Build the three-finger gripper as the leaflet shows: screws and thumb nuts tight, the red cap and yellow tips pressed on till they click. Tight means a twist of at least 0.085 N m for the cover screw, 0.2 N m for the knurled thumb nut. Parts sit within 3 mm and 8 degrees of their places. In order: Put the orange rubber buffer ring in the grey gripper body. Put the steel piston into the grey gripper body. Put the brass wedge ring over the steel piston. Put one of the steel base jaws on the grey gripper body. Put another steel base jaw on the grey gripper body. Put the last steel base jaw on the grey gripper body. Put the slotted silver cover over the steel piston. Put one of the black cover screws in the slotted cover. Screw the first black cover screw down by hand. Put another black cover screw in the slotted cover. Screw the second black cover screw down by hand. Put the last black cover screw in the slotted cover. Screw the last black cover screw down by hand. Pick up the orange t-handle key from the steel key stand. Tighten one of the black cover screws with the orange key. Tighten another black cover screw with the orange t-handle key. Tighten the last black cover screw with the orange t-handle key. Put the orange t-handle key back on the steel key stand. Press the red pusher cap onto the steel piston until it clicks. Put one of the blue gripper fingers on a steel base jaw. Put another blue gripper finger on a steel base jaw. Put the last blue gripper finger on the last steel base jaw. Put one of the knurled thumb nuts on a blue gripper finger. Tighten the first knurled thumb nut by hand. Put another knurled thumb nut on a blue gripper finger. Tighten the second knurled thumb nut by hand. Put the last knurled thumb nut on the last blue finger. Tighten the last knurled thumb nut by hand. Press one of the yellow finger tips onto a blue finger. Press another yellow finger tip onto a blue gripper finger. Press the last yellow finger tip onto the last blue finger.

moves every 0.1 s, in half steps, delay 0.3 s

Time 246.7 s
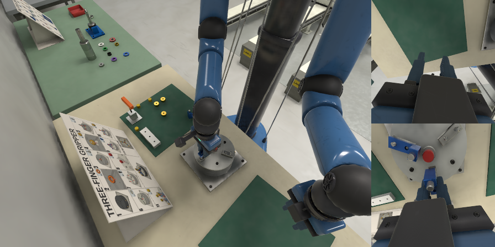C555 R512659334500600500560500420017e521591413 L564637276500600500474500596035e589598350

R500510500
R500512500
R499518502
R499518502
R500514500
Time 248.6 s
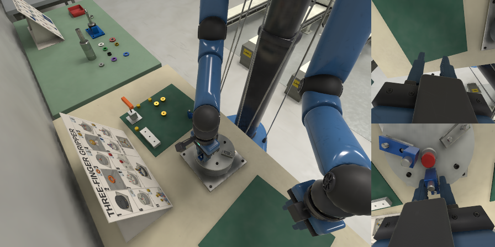C555 R512666334500600500560500420027e521590411 L564637276500600500474500596035e589598350

R501418509
R497426533500502500509
R491458567502506501500
R489490590503506499500
R488516598501506498500
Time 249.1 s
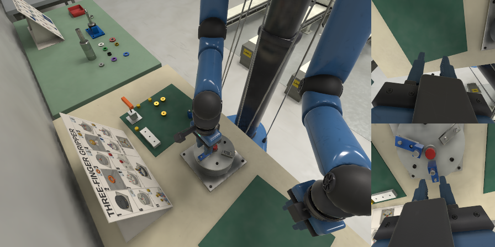C555 R511650337500600499560499420027e521594417 L564637276500600500474500596035e589598350

R487530602500508500500
R488534600502508501500
R488534598502508501500
R488534598500506500500
R488532598500506500500
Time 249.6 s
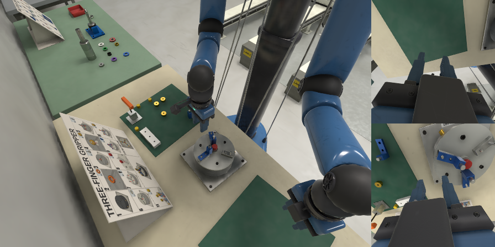C555 R509653361500600499555499416036e522602436 L564637276500600500474500596035e589598350

R488532598502508501500
R488534593502508501500
R490538588500506500500
R493540566500504500500
R496540535
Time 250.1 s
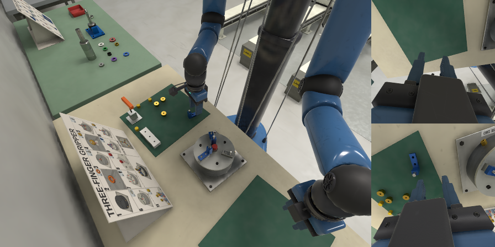C555 R505662388500600500549500413036e526606462 L564637276500600500474500596035e589598350

R498534512
R499524502
R500512500
R500504500
hold
